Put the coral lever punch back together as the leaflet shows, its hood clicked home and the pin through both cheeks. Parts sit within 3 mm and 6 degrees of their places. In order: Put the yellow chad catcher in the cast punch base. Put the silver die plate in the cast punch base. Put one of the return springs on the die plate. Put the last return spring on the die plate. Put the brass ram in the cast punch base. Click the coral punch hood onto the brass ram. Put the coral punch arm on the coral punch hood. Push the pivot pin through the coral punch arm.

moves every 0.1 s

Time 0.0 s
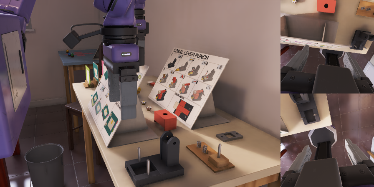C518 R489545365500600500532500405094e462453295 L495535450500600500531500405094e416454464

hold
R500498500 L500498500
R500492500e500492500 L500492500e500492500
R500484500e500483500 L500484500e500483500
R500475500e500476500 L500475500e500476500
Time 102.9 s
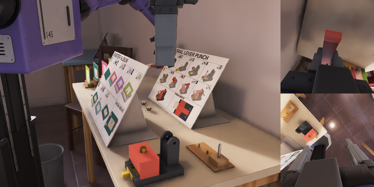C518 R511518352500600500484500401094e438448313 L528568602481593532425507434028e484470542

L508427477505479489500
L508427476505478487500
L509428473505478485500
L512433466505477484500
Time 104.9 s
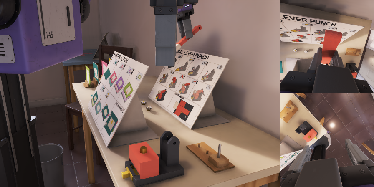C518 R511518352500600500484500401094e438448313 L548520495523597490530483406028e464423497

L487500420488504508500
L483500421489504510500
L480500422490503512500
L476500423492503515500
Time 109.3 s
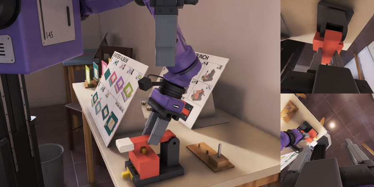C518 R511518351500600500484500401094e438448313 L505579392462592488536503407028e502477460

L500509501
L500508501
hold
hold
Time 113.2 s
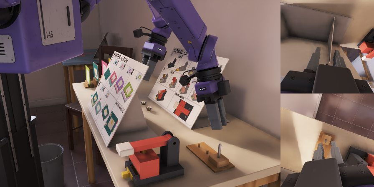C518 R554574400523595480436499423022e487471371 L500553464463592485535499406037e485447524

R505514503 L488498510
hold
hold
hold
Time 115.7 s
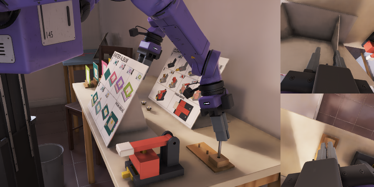C518 R557581399524595480436500423007e489479373 L497553467462591486535500406037e483447526

R500482500
R500489500
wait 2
R500499500
hold
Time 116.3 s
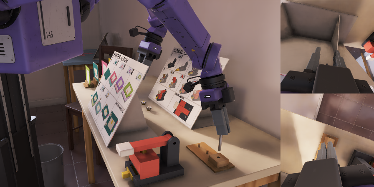C518 R557578399524595480436500423007e488475372 L497553466462591486535500406037e483447526

hold
hold
R495493494505501502500e499493482
R489487488511503504500e497486464
R482486481520506508500
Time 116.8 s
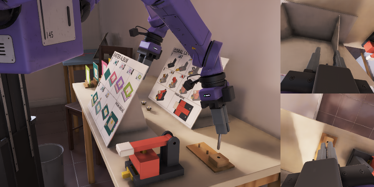C518 R556576398522596485435503424007e488473367 L497553467462591486535500406037e483447526

R476491476527508511500
R474494475531509514500
R474496476532509515500
R476497478532509517500
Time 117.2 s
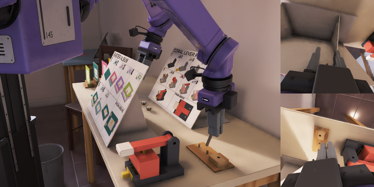C518 R547573390508598517427517434007e483473343 L497553466462591486535500406037e483447526

R476498479532508518500
R477498479531508520500
R477498479530507521500e480542463
R477499478529507522500
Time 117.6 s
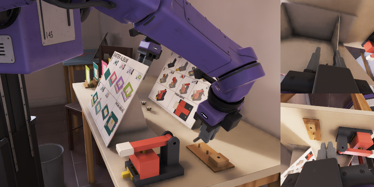C518 R539572383491585552416522450007e476486325 L497553466462591486535500406037e483447526

R477501477529506523500
R478506478528505524500
R480512480527504524500
R485519487525503523500
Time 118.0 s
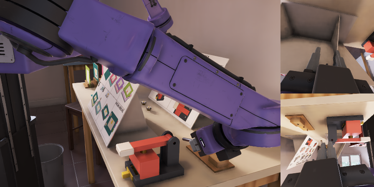C518 R531573375475558578408512462007e472500322 L497553466462591486535500406037e483447526

R490524495522502521500
R493524504517501516500
R492520511510500510500
R493513512505500505500
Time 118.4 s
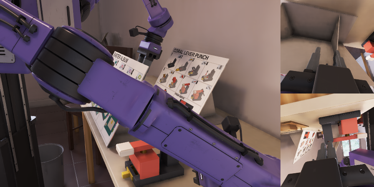C518 R528581375467533589406501465007e476518335 L497553466462591486535500406037e483447526

R495506508 L499500500
hold
hold
R500501500
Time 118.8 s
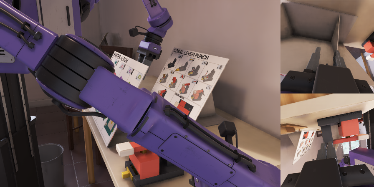C518 R527583377467531589406500465007e476520337 L497553466462591486535500406037e483447526

hold
hold
R500500501
R500500503501499500500
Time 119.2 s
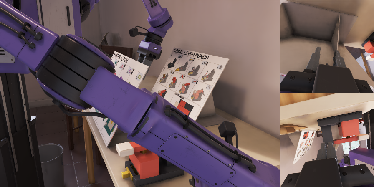C518 R527583377467531589406500465007e476520337 L497553466462591486535500406037e483447526

R499500505
R498500507
R498500507
R498500506
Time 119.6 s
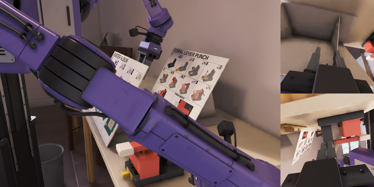C518 R527583379466530589407500464007e476520337 L497553466462591486535500406037e483447526

R498500506
R497500506
R497500506
R498500506
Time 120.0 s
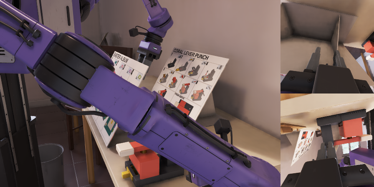C518 R526583381466530589407500464007e475519336 L497553466462591486535500406037e483447526

R498500506
R498500506
R497500506
R497500506
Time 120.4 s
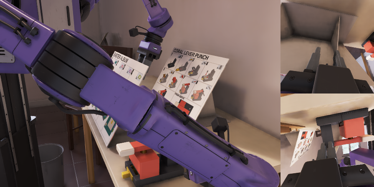C518 R525583383466530589407500464007e475518335 L497553466462591486535500406037e483447526

R497500506
R498500506
R498500506
R498500506
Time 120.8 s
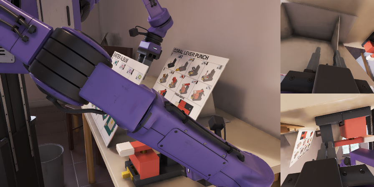C518 R524583386466530589407500464007e475517334 L497553466462591486535500406037e483447526

R497500506
R497500506
R498500506
R498500506
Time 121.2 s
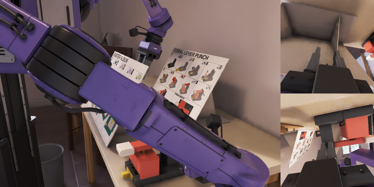C518 R524583388466530589407500464007e475516333 L497553466462591486535500406037e483447526

R498500506
R497500506
R497500507
R497500506
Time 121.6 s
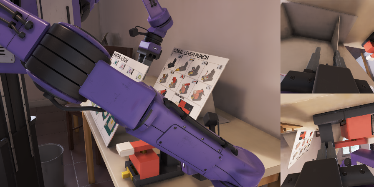C518 R523583390466530589407500464007e475516332 L497553466462591486535500406037e483447526

R498500505
hold
hold
hold
R500500501500500500514
